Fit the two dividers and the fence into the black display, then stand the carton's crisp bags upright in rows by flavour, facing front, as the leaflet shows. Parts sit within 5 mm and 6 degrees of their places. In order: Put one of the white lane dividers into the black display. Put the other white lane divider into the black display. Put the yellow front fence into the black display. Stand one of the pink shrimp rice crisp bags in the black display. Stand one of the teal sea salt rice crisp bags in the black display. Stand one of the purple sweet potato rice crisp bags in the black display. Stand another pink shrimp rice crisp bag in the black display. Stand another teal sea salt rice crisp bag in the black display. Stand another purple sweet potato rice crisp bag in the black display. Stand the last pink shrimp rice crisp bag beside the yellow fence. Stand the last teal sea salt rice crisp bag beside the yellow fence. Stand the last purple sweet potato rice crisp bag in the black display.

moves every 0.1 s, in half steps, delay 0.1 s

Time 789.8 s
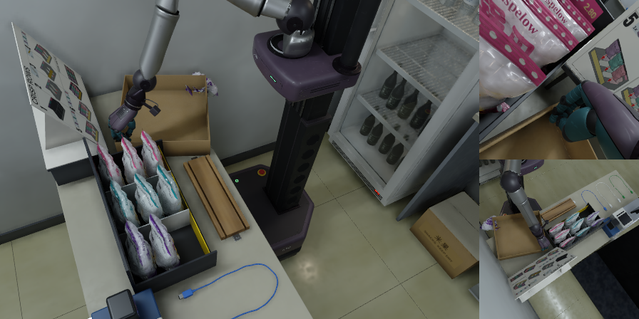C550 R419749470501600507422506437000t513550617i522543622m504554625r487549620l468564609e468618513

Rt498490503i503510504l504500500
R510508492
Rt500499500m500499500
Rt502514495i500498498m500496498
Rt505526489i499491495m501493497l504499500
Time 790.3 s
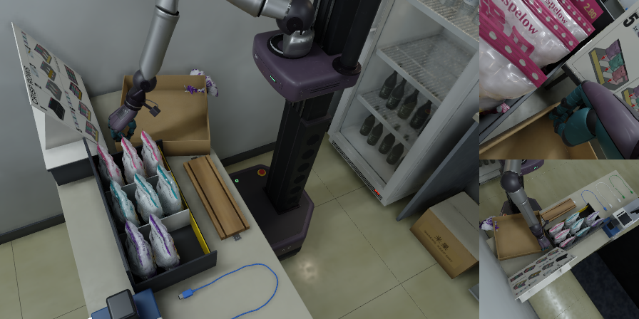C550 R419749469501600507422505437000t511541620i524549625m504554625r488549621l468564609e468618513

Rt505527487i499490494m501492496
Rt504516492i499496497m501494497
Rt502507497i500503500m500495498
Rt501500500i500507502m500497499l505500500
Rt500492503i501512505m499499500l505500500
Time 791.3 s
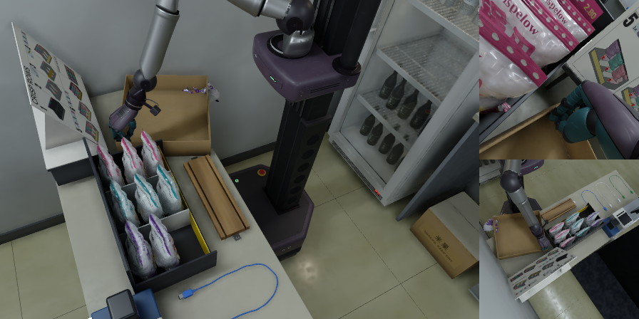C550 R420748469502600507423506437000t511545620i523549625m503554625r488550621l470565609e468617513

R519424532498506498500t501493501i501507501m500503500r500506501
R534432559498518500500t501487502i499509500m500509500r500508499l501502500
R550444584498528502500t502492501i499507500m501506500r500508500l501498500
R561454603500534502500t502485501i500517500m501514500r500512500l500510500
R565456610500536502500t501496501i499506499m500504500r500507501l500502500e546438551
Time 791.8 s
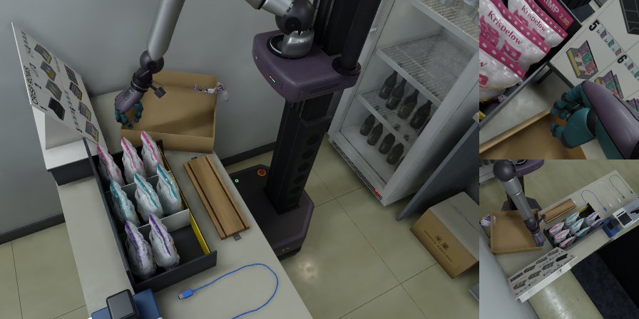C550 R426734480503600506416506446013t513532623i524560627m504561625r488559621l472564609e474603519

R565458613500538502500t501486501i499515499m500514500r500513500l500512500e549444556
R567460614498538502500t501497501i498503499m500503500r500506500l500503500e552448558
R569464614498538502500t501486500i498515499m500514500r500512500l500515500e553454556
R569470614500538500500t501497500i499502500m500503500r500505500l500507500e553460556
R571480615500536500500t501486500i499513499m500514500r500514500l500513500e552470560
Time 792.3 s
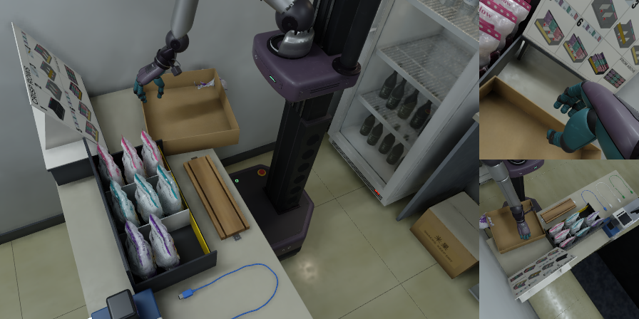C550 R440726504502600503404503472043t514518624i522576626m504576625r488574622l472579610e485591531

R573488615500536500500t501497501i499502500m500503500r500505500l500505500
R573496615500536502500t500486501i499514500m500514500r500515500l500511498
R575500615500536502500t500494501i500504500m500502500r500503500l501501499
R575504615500534502500t500487500i500514500m500513500r500514500l500510496
R575504615498534502500m500506500r500506500l500504498
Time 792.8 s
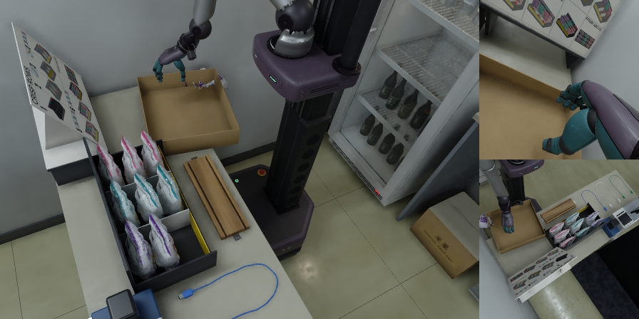C550 R455724529502600502400502499068t515505625i521588626m504587625r488588622l472590609e497587545

R575504613498534502500t500484498i500513500m500518500r500517500l499514494
R575504615498534502500t500492499i500506499m500507500r500507499l499510496
R575504613500534502500t500488496i500514495m500516496r500516496l499516491
R573504613500534502500i500512495m500505499r500506498l500507496e576506561
R573504611500534502500t500488494i500515492m500515493r500515493l501510493
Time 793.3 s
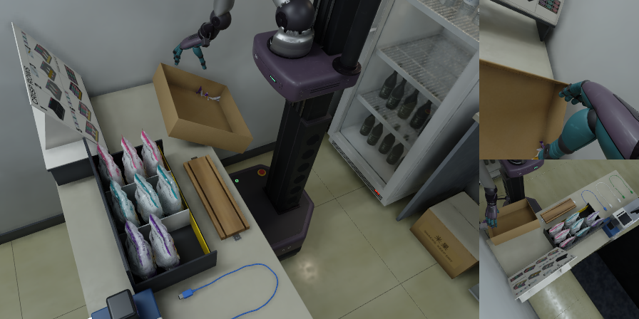C550 R471725554501600501403501524096t515489623i521606623m504606624r487607620l472605602e511587560

R570504608500534502500t500490496i500507496m500506497r500506497l500505496
R559504590500528502500t500488493i500513490m500514490r500516489l499513489
R545502567500522500500t498484489i500514489m500514490r500516488l497515485
R526500537500512500500t499488490
R511500516m500509493
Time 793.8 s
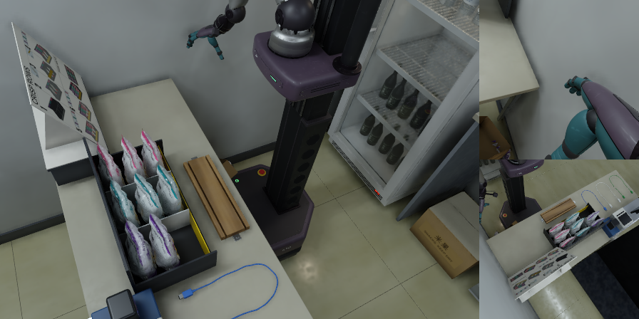C550 R483726574500600500410500544096t514469612i521626610m504624613r487627608l471620590e526588569

Rt501497496i500502498
Ri500501499
hold
hold
Rl499502497
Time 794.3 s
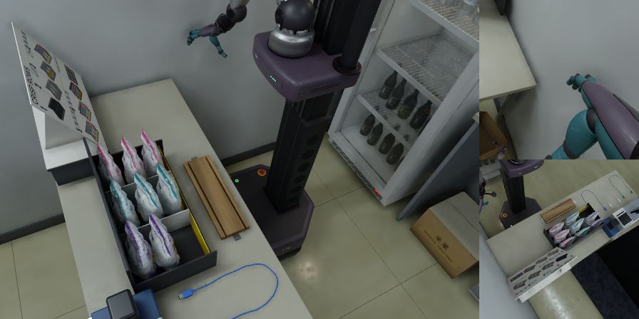C550 R484726575500600500411500545096t515464607i521630607m504630608r487631604l470623586e527588570

hold
hold
hold
hold
hold
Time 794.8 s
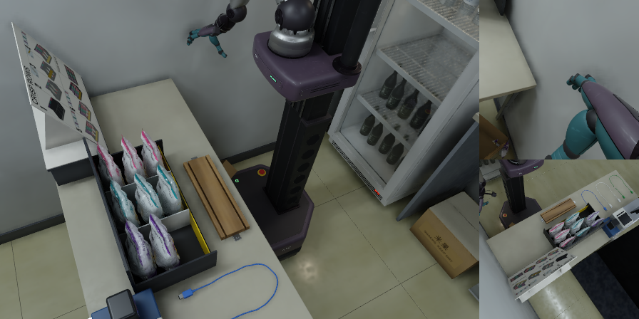C550 R484726575500600500411500545096t515464607i521630607m504630608r487631604l470623586e527588570

hold
hold
hold
hold
hold
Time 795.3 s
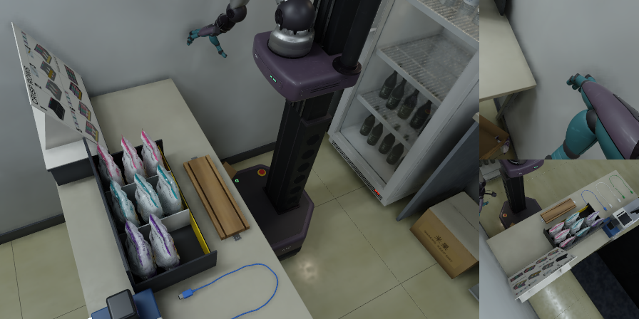C550 R484726575500600500411500545096t515464607i521630607m504630608r487631604l470623586e527588570

hold
hold
hold
hold
hold
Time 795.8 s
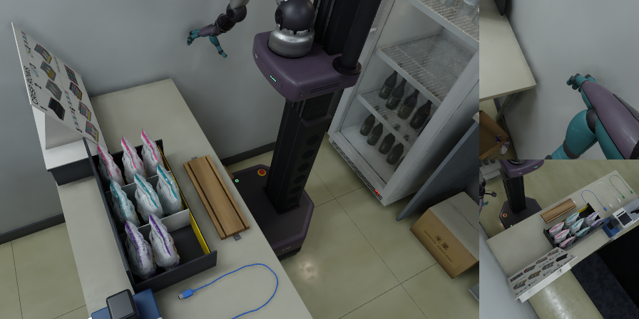C550 R484726575500600500411500545096t515464607i521630607m504630608r487631604l470623586e527588570

hold
hold
hold
hold
hold
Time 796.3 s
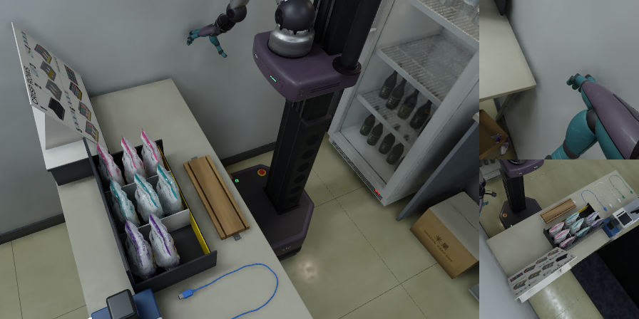C550 R484726575500600500411500545096t515464607i521630607m504630608r487631604l470623586e527588570

hold
hold
hold
hold
hold
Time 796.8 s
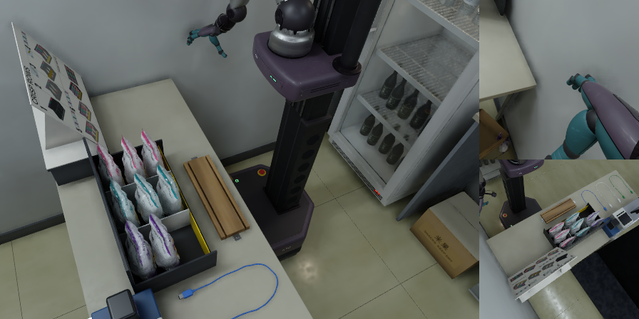C550 R484726575500600500411500545096t515464607i521630607m504630608r487631604l470623586e527588570

hold
hold
hold
hold
hold
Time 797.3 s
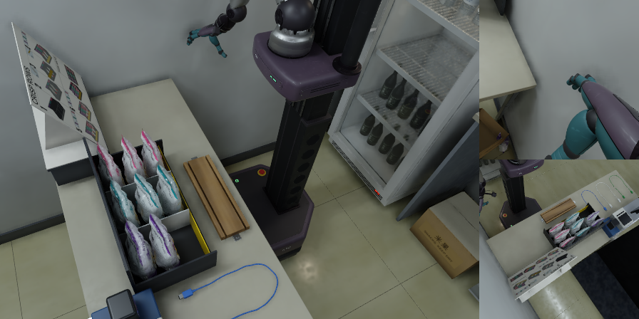C550 R484726575500600500411500545096t515464607i521630607m504630608r487631604l470623586e527588570

hold
hold
hold
hold
hold
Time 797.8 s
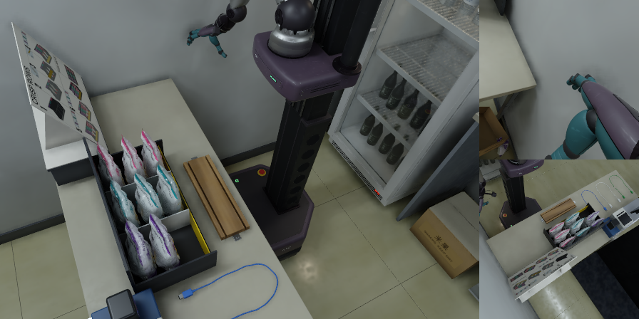C550 R484726575500600500411500545096t515464607i521630607m504630608r487631604l470623585e527588570

hold
hold
hold
hold
hold
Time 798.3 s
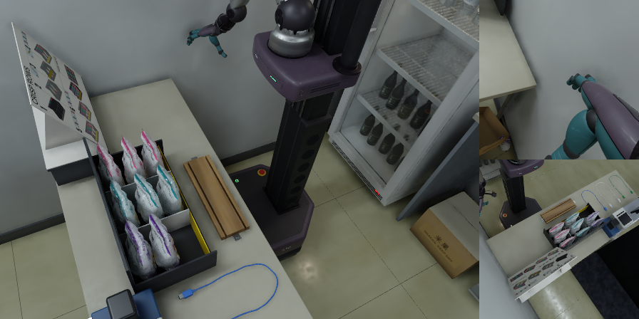C550 R484726575500600500411500545096t515464607i521630607m504630608r487631604l470624585e527588570

hold
hold
hold
hold
hold
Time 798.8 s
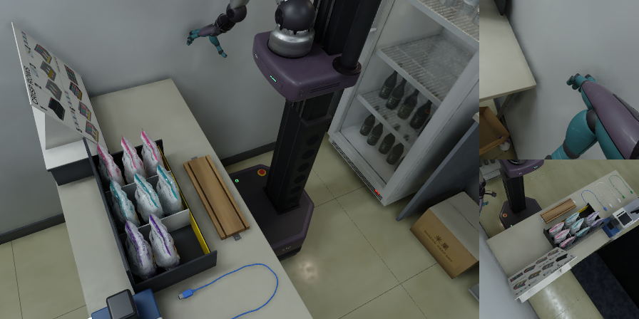C550 R484726575500600500411500545096t515464607i521630607m504630608r487631604l470624585e527588570

hold
hold
hold
hold
hold
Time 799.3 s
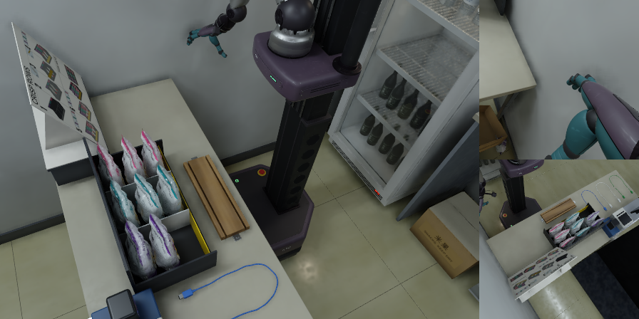C550 R484726575500600500411500545096t515464607i521630607m504630608r487631604l470624585e527588570

hold
hold
hold
hold
hold
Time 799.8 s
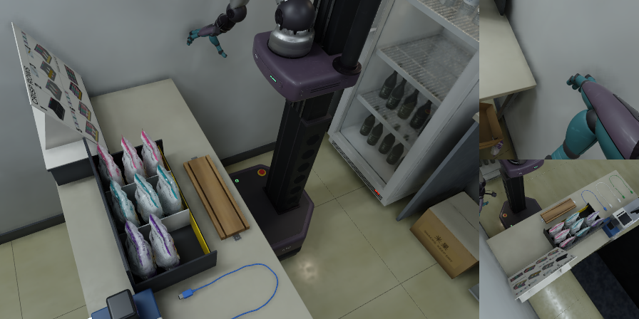C550 R484726575500600500411500545096t515464607i521630607m504630608r487631604l469624585e527588570

hold
hold
hold
hold
hold
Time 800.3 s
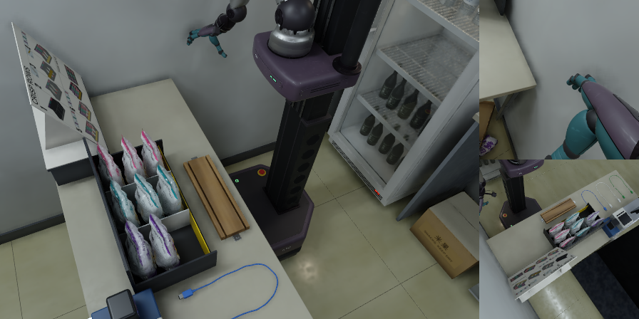C550 R484726575500600500411500545096t515464607i521630607m504630608r487631604l469624584e527588570

hold
hold
hold
hold
hold
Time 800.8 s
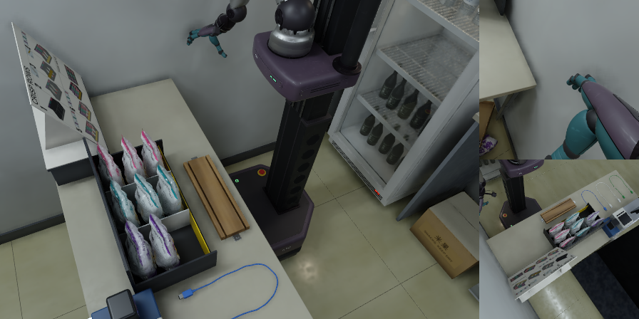C550 R484726575500600500411500545096t515464607i521630607m504630608r487631604l469624584e527588570

hold
hold
hold
hold
hold
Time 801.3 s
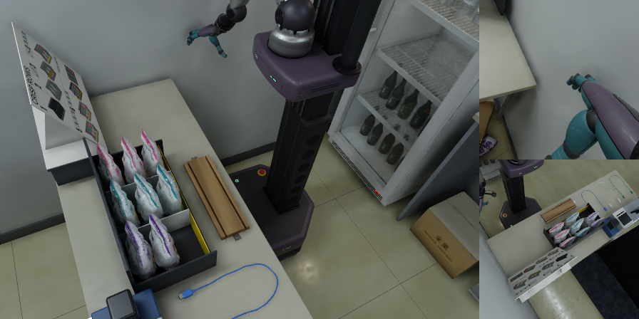C550 R484726575500600500411500545096t515464607i521630607m504630608r487631604l469624584e527588570

hold
hold
hold
hold
hold
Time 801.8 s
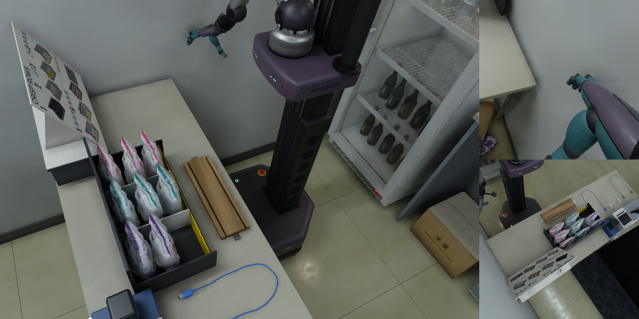C550 R484726575500600500411500545096t515464607i521630607m504630608r487631604l469624584e527588570

hold
hold
hold
hold
hold
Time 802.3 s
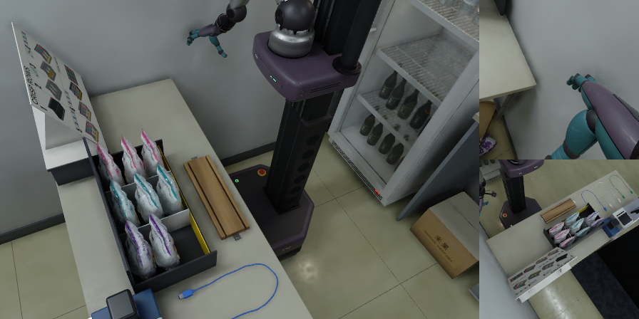C550 R484726575500600500411500545096t515464607i521630607m504630608r487631604l469624584e527588570

hold
hold
hold
hold
hold
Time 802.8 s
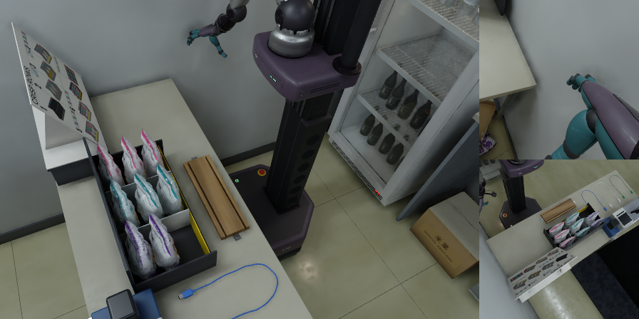C550 R484726575500600500411500545096t515464607i521630607m504630608r487631604l469624584e527588570

hold
hold
hold
hold
hold
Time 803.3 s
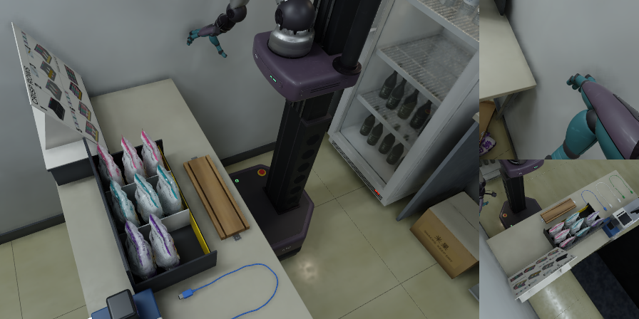C550 R484726575500600500411500545096t515464607i521630607m504630608r487631604l469624584e527588570

hold
hold
hold
hold
hold
